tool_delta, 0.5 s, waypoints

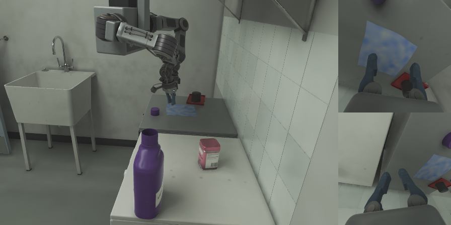R 33 460 1224, 19 97 13, -56 0 83, 18. L 46 516 1554, 0 100 1, -19 -1 98, 72. Base. Camera 639, 2 39 92, 100 -4 0

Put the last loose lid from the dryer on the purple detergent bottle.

R500500500500500500500 L640412534501501430500 B500500500
